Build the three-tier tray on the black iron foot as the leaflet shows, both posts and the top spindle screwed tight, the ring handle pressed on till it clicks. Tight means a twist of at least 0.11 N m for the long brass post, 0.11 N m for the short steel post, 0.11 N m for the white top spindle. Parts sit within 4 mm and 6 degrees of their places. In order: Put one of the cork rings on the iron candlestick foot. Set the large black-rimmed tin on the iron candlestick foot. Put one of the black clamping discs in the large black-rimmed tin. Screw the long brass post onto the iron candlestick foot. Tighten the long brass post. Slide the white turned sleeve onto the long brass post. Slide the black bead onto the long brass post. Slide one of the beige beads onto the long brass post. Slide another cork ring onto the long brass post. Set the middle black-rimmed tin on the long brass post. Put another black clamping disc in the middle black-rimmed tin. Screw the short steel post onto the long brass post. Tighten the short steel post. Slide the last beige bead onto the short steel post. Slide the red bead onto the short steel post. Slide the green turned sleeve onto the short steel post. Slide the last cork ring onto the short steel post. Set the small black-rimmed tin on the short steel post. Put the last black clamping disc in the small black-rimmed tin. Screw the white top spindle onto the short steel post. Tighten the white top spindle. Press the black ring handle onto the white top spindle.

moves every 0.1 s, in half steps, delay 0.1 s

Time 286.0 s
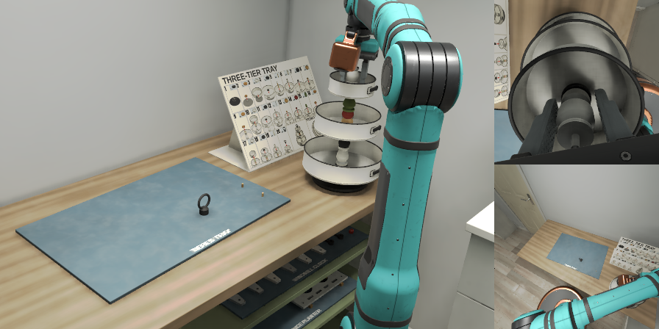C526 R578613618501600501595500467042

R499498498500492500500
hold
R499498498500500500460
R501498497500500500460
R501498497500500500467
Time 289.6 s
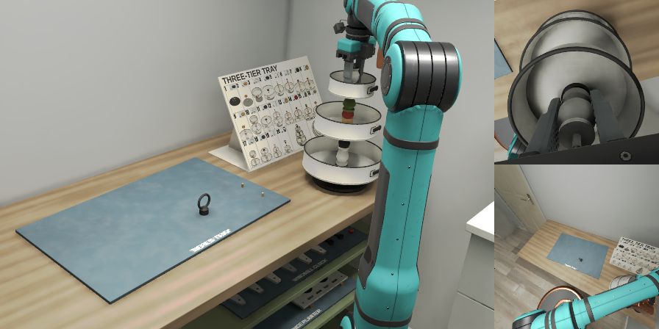C526 R578613618500600500581500558032

hold
R502498499502530499500
hold
hold
hold
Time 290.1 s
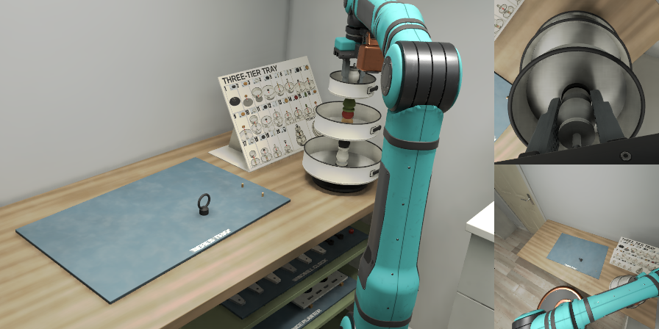C526 R578613618500600501598500522032

hold
R502498499500498500510
hold
hold
hold
R498498496502492499500
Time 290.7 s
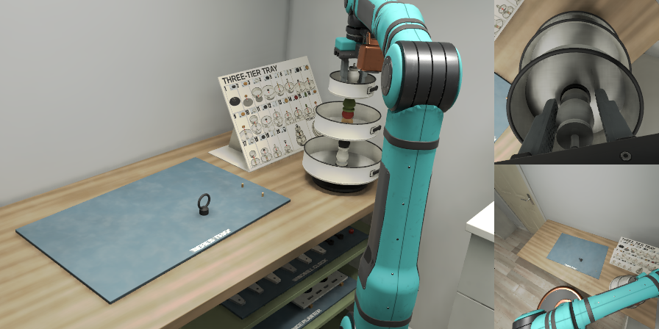C526 R578613618500600500598500522042

R498498496502454499500
R499498498500408500500
R501498497499370498500
R502498499499350498500
R501498497499344498500
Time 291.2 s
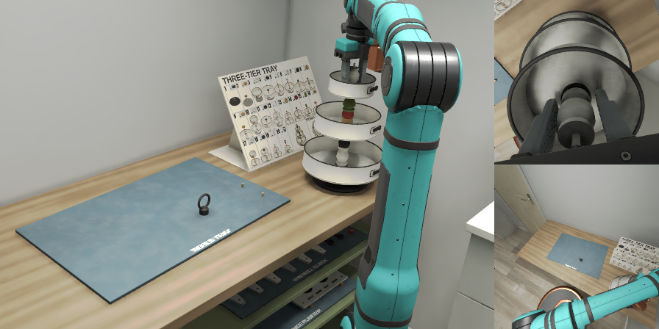C526 R578613618500600501584499554042

R499496498499340498500
R499498498499340498500
R499498498501340497500
R501498497500340500500
R501498497500340500500
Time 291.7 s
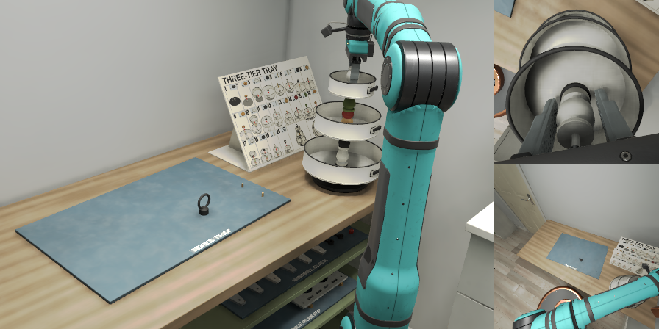C526 R578613618501600500497500600042

R501498497500340500500
R501498497500340500500
R501498497502340499500
R501496497502340499500
R499498498499340498500
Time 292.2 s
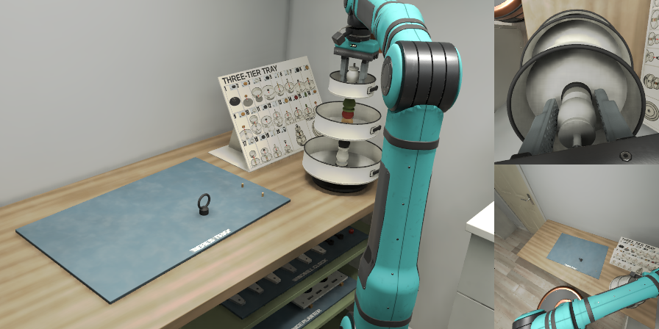C526 R578613618500600500412500547042

R499496498499340498500
R499498498499340498500
R501498497500342500500
R501498497500342500500
R501498497499340498500
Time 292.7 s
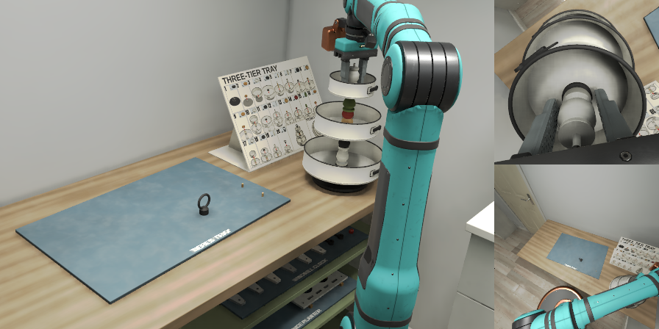C526 R578613618501600501415501448042

R499498498499340498500
R499498498499340498500
R499498498497340499500
R502498499497340499500
R502498499497340499500
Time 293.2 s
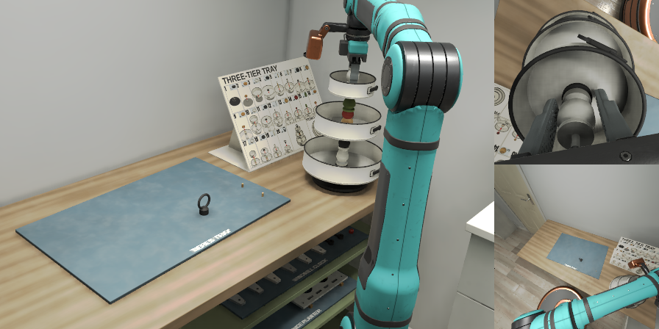C526 R578613618501600501502501400042

R502498499499340498500
R499496498499340498500
R499496498499348498500
R499498498499388498500
R501498497499432498500
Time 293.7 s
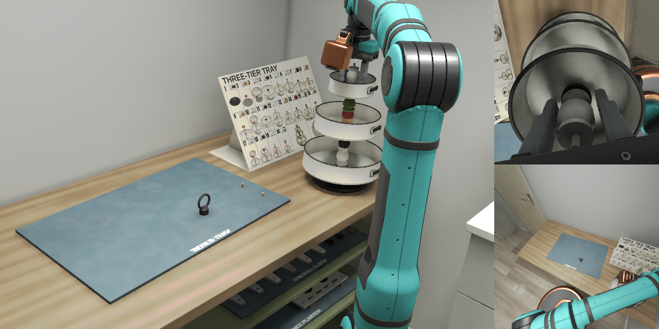C526 R578613618500600501588500452042

hold
hold
R499498498500498500500
R499498498500500500460
R499498498500502500460
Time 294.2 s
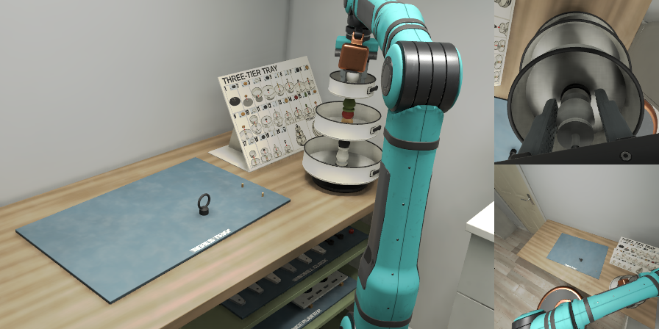C526 R578613618501600501598499480042

R501498497500500500464
R501498497
R501498497500508500500
R501498497501546502500
R501498497501592502500
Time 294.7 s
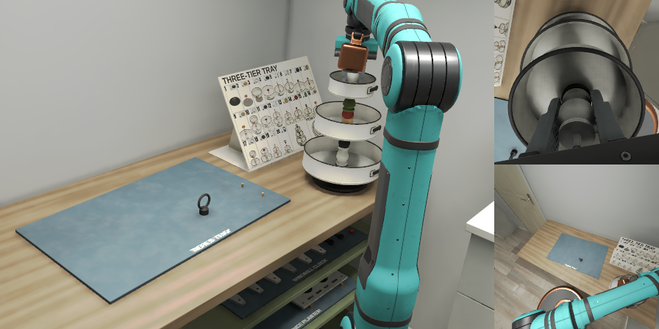C526 R578613618501600501598499478032

R501498497501630502500
R501498497501650502500
R501498497501658502500
R501498497504660503500
R501498497504660503500
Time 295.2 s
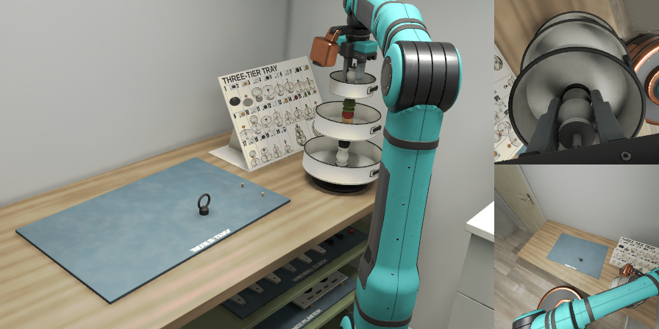C526 R578613618501600500548499412032

R500498500504660503500
R500498500504658503500
R500498500503658501500
R502498499504660500500
R502498499504660500500
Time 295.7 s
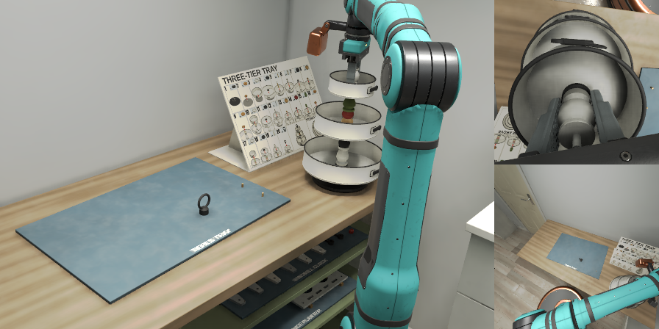C526 R578613618500600500449500414032

R502498499504660498500
R502498499504660498500
R502498499502660499500
R502498499502660499500
R502498499502660499500
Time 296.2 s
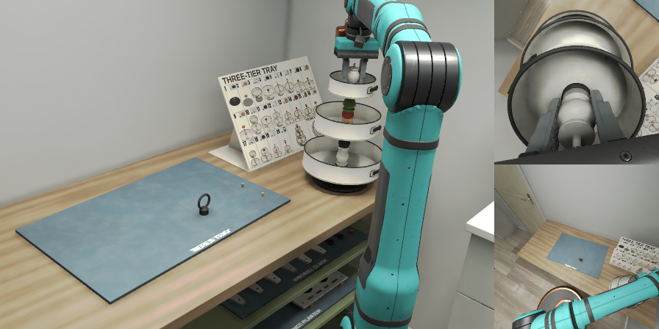C526 R578613618500600500400500501032

R502498499502660499500
R502498499502660499500
R502498499502660499500
R502498499503660501500
R502498499503660501500
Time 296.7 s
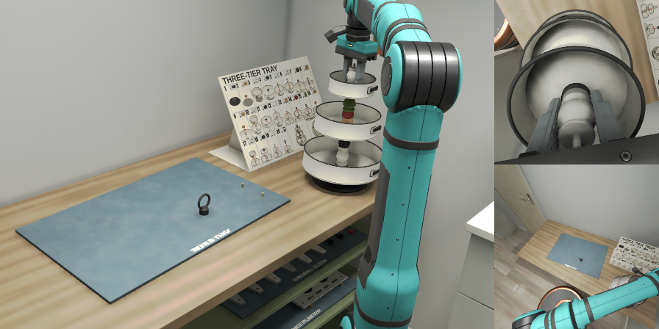C526 R578613618501600501451500587032

R502498499503658501500
R502498499503658501500
R502498499503660501500
R502498499503660501500
R502498499503660501500
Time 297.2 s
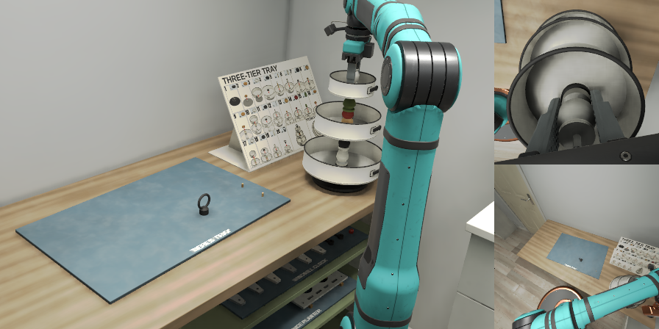C526 R578613618501600500550499586032

R502498499503652501500
R502498499503614501500
hold
hold
hold
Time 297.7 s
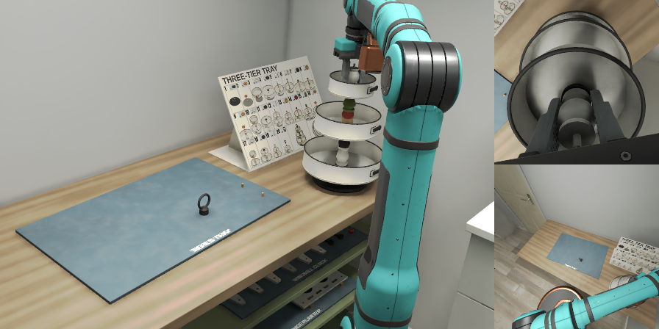C526 R578613618500600501597499525032

hold
hold
R501498497500500500510
hold
hold
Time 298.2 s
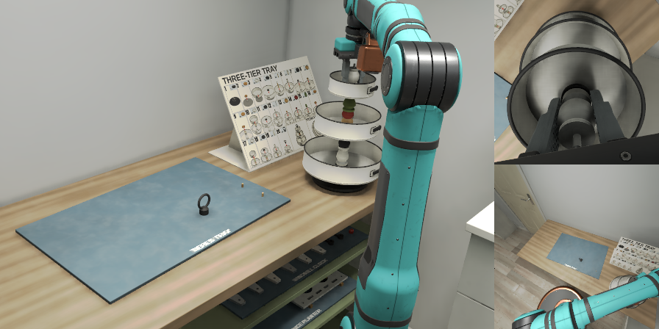C526 R578613618500600501598499522041

hold
R499496498500492500500
R499498498500456500500
R499498498500414500500
R501498497499376498500
R501498497501358497500
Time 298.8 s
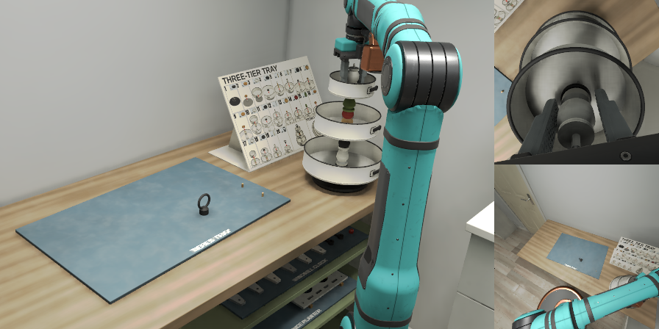C526 R578613618500600501593500537042

R501498497501352497500
R499498498499350498500
R499498498499350498500
R499498498499350498500
R501498497500350500500
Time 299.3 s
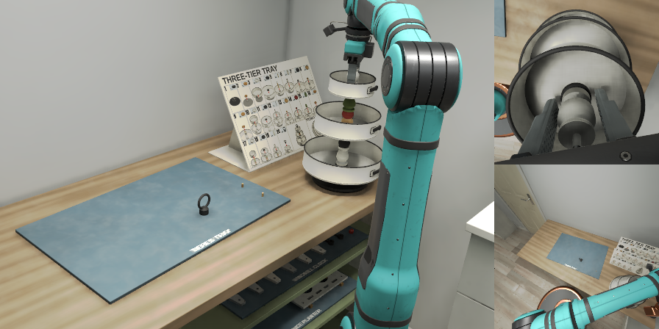C526 R578613618501600500524499597042

R501496497500350500500
R501496497500350500500
R501496497500350500500
R501498497500348500500
R501498497500348500500
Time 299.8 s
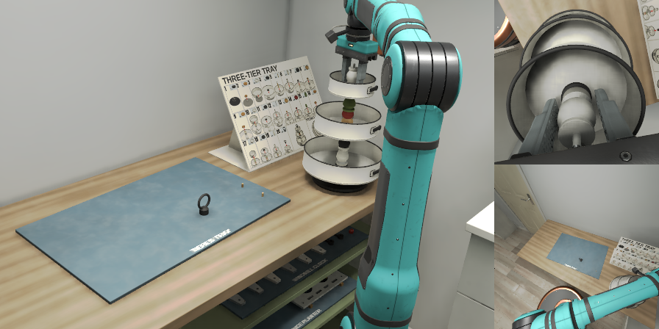C526 R578613618500600500433500574042

R499498498502350499500
R499498498502350499500
R499498498501350497500
R501498497499356498500
R502498499499392498500
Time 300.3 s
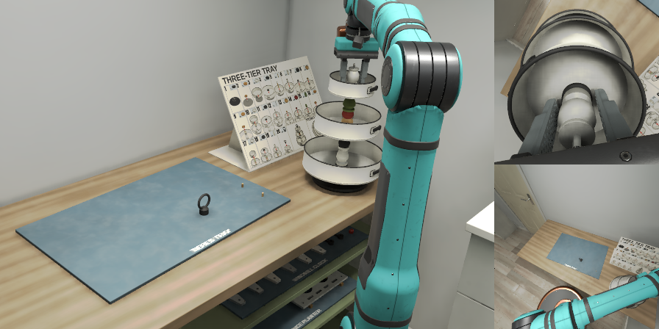C526 R578613618501600501401501484042

hold
hold
hold
hold
R499498498500500500460
